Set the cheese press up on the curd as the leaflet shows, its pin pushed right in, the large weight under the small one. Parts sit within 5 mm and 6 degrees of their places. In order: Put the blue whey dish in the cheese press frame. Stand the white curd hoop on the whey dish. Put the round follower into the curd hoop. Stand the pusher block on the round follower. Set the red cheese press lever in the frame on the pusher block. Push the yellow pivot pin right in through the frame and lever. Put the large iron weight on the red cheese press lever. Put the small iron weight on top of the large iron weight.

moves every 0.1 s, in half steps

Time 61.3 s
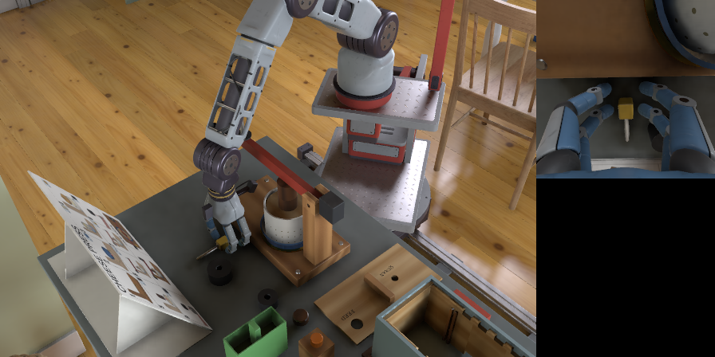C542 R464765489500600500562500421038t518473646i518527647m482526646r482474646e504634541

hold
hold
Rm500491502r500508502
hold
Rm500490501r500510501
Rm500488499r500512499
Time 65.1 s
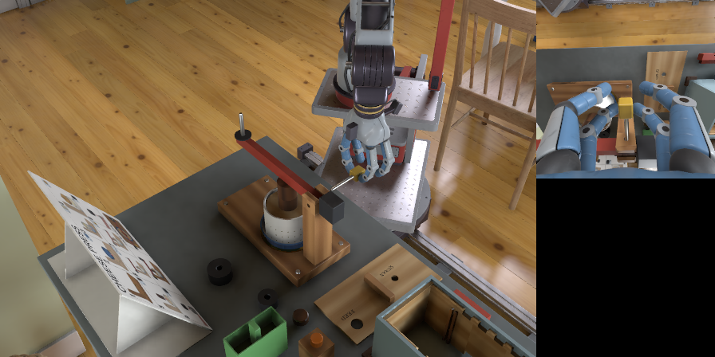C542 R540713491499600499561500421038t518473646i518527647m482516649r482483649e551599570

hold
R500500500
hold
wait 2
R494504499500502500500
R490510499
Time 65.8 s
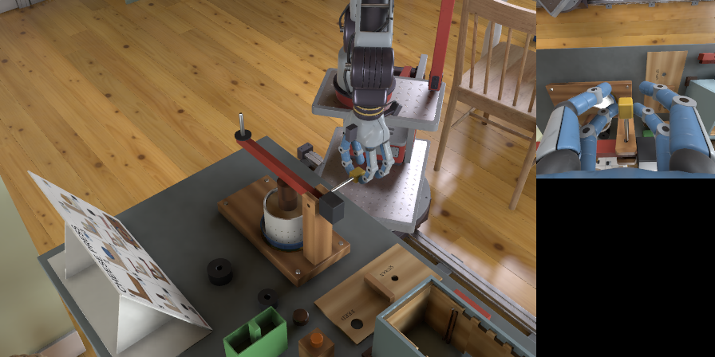C542 R540715490499600499561500420038t518473646i518527647m482516649r482483649e551599569

R490508497
R492502497500500502500
R491500495
R489500492
R487500490
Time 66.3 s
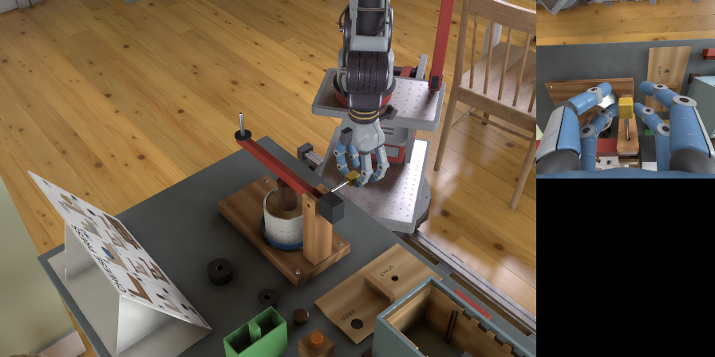C542 R537716489498600499560500420038t518473646i518527647m482516649r482483649e550600567

R486500488
R484500488
R484500488
R484500488
R482500485
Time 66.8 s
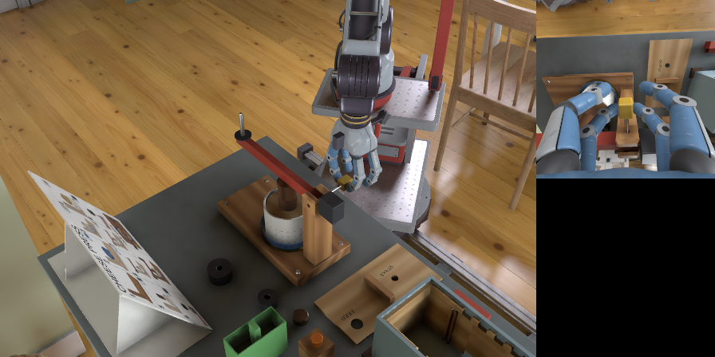C542 R533716486498600499560500420038t518473646i518527647m482516649r482483649e548601564

R478498485
R478500485
R480500485
R482500485
R484500488
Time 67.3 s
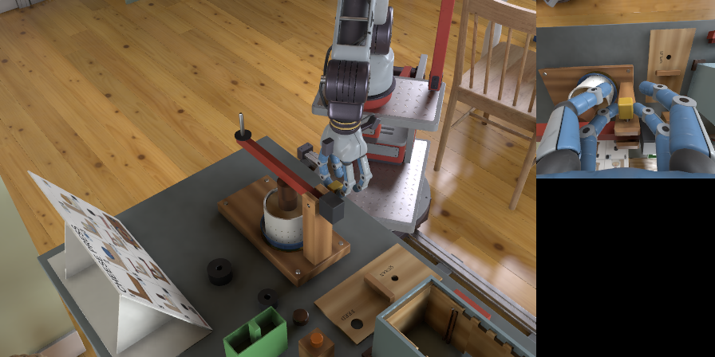C542 R528716482498600499560500420038t518473646i518527647m482516649r482483649e546603561

R487500490
R491500495
R492500497
hold
R496500497
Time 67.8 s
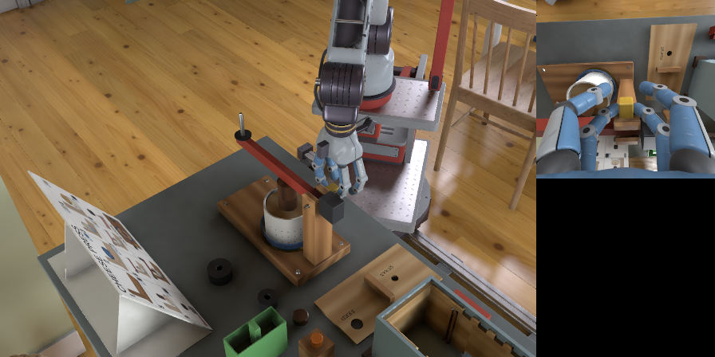C542 R526716480498600499560500420038t518473646i518527647m482517649r482484649e545604559

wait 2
Rm500493498r500507498
Rm500499500r500501500
Rt500499500m500501500r500499500
Ri500501500
Rt500498500i500502500m500500499r500499499
Rt500498500i500503500m500500499r500498499
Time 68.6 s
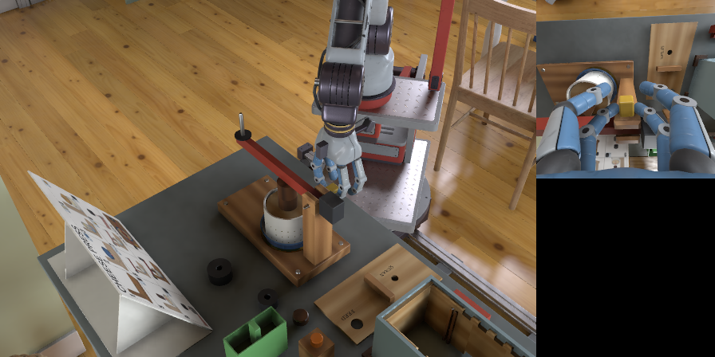C542 R525716480498600499560500420039t518472646i518527647m482519650r482482649e544604559

Rt500495500i500506500m500504499r500495499
Rt500492500i500508500m500509498r500491499
Rt500489501i500510500m500513498r500487499
Rt500488501i500511500m500516499r500483499
Rt500491500m500514499r500486499
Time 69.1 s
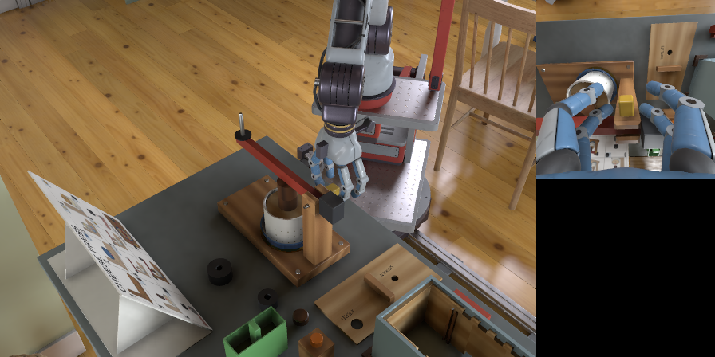C542 R525716480498600499560500420063t518460647i518539647m482531647r482469648e544604559

Rt500496500
Rt500500499i500501500
Rt500502500i500499500m500501500
Rt500503500i500498500
Rt500503500i500497500
Rt500503500
hold
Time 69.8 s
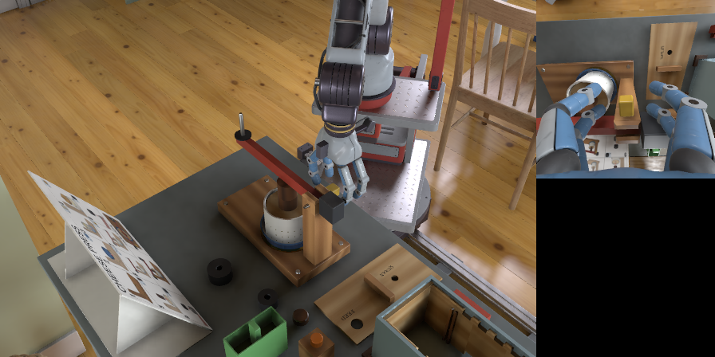C542 R525716480498600499560500420065t518459647i518541647m482540647r482461647e544604559

R500490500
R500470500
R494446499
R482426495
R457432492
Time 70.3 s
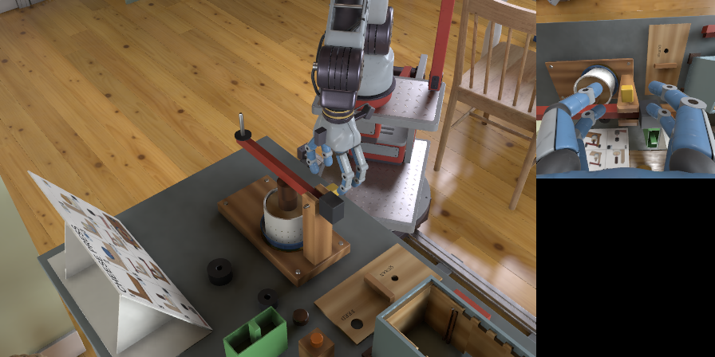C542 R524705479498600499560500420064t518460647i518540647m482540647r482461647e545602563

R425462485500500498500
R404492478
R398510477
R398520477502500500500
R398526477
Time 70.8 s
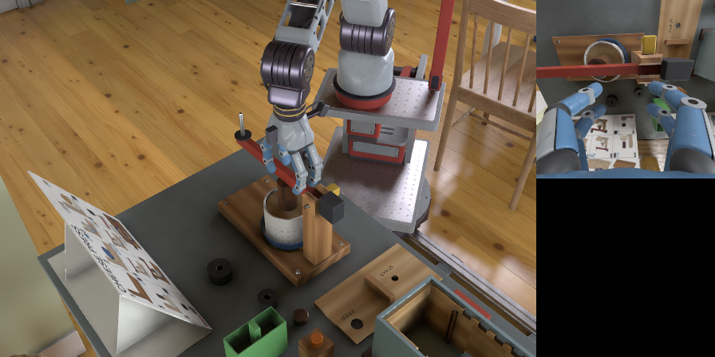C542 R502701475500600499560500420064t518460647i518540647m482540647r482461647e534607557

R402534478500500500500
R410546481
R418564482
R429576486
R437584487
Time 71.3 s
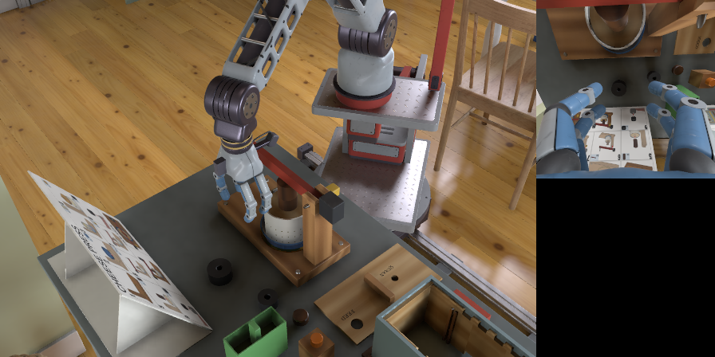C542 R476717469500600500560500420064t518460647i518540647m482540647r482461647e520620546

R441586487
R443590486
R445590488500500500500
R457592490
R475590494
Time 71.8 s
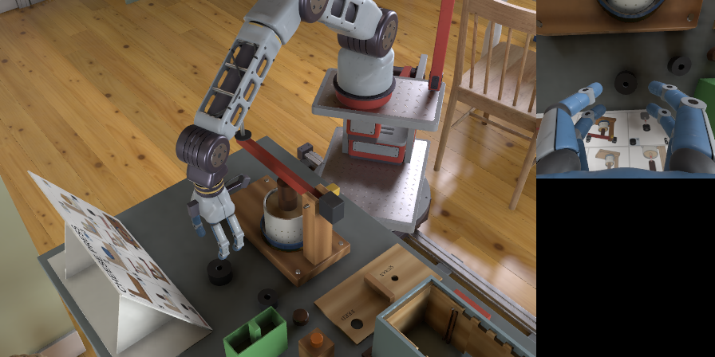C542 R462738466501600500561500420064t518460647i518540647m482540647r482461647e508636536

R488576496
R496554499
R500530500
R500512500
hold
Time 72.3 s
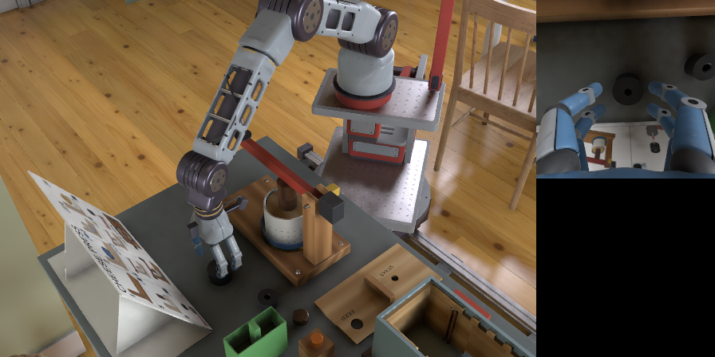C542 R459754466500600500560500420064t518460647i518540647m482540647r482461647e505642533

hold
hold
R503514496
R503528494
R503538494
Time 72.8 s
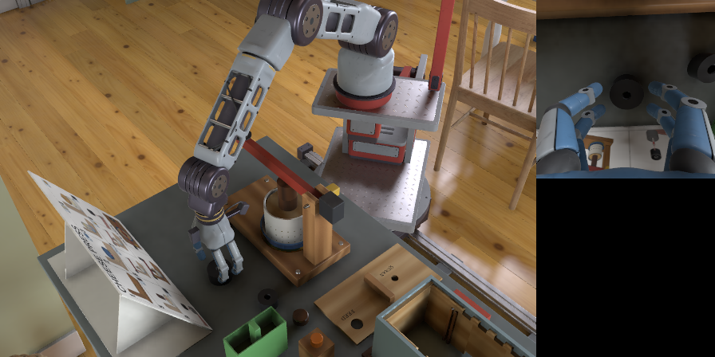C542 R460757465500600500560500420064t518460647i518540647m482540647r482461647e504644532

R501536496
R500532498
R500522500
hold
hold
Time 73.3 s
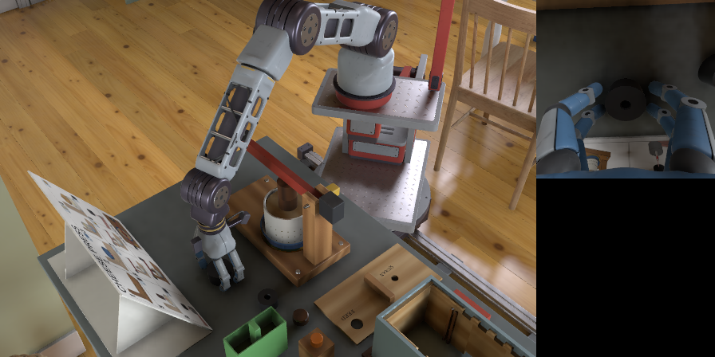C542 R460764465500600500560500420064t518460647i518540647m482540647r482461647e503648530

R500500500
hold
Rt500502500i500498500m500498500r500502500
Rt500505500i500495500m500495500r500505500
Rt500508500i500492500m500491500r500509500
Rt500510500i500489500m500489500r500511500
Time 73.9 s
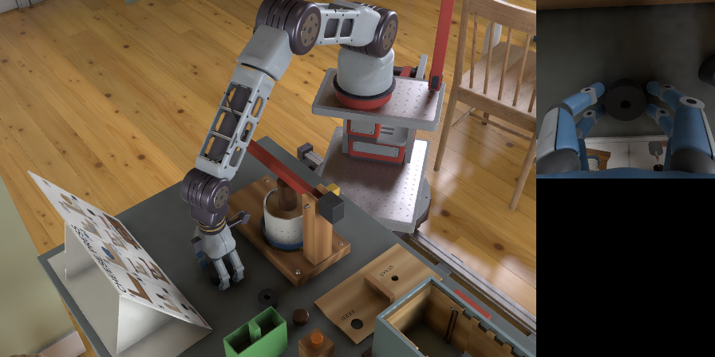C542 R460764465500600500560500420058t518463647i518537647m482537647r482463647e503648530

Rt500511500i500488500m500489500r500511500
Rt500505499i500493499m500493499r500507499
Rt500515495i500479493m500478492r500522492
Rt500526490i500464484m500463483r500537483
Rt500530487i500459480m500458479r500542479
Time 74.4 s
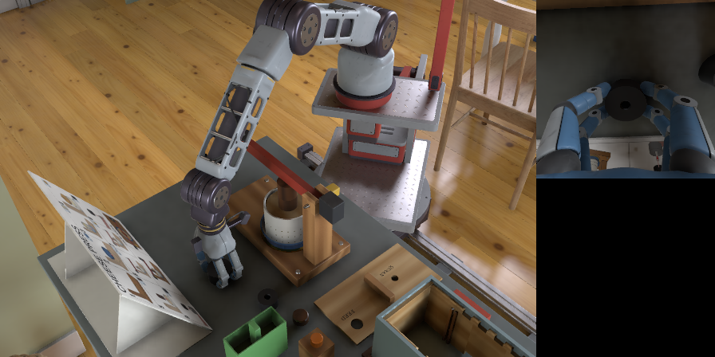C542 R460764465500600500560500420038t519473646i518527646m482527646r482473646e503648530

Rt500530487i500459480m500458479r500542479
R500494500t499528488m500459480r500541480
R500476500i500460481
R500454500t498527489i500461481m500460481r500539481
R501426504
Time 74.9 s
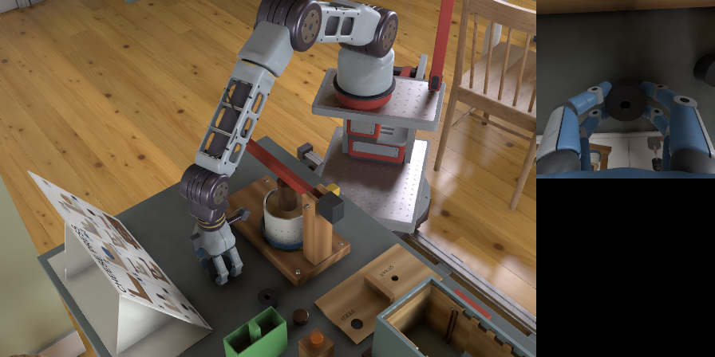C542 R460760465500600500560500420037t520474645i518527646m482527646r482474646e504646531

R503402510t499526489i500462482m500461482r500539482
R505390523
R509394536
R512396544
R513398548
